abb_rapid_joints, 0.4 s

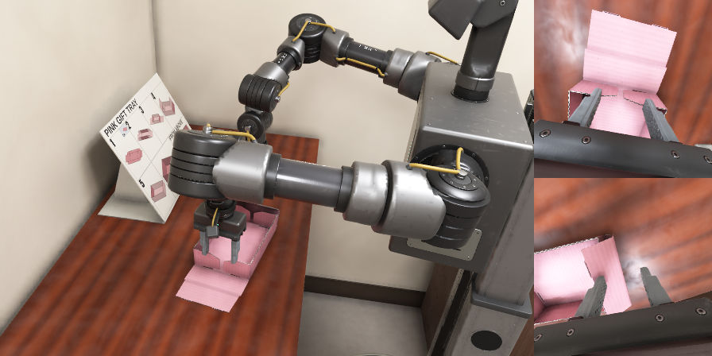R joints 100 13 -113 100 -68 6 -3, 504 -107 93, 0 0 -100, -2 -100 0, 52. L joints 96 16 -115 101 -66 2 83, 498 128 62, 1 0 -100, 100 -2 1, 63. Torso joints 726. Base. Camera 166 918 830, 23 -81 -54, -95 -31 6
T_ROB_R: MoveAbsJ [99.5,13.1,-112.9,99.8,-68.1,5.5,-2.9], vmax, fine, tool0;
T_ROB_R: g_MoveTo 52.2;
T_ROB_L: MoveAbsJ [96.5,15.8,-114.8,101.1,-66.2,1.6,83.0], vmax, fine, tool0;
T_ROB_L: g_MoveTo 63.3;
Set_torso [725.5];
Set_base [0.0,0.0,0.0];

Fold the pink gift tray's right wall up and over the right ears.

T_ROB_R: MoveAbsJ [98.7,9.6,-114.4,97.0,-66.2,5.7,-2.6], vmax, fine, tool0;
T_ROB_R: g_MoveTo 52.3;
T_ROB_L: MoveAbsJ [96.1,15.6,-115.0,100.5,-66.0,1.7,82.6], vmax, fine, tool0;
T_ROB_L: g_MoveTo 64.5;
Set_torso [723.4];
Set_base [-0.1,0.0,0.0];
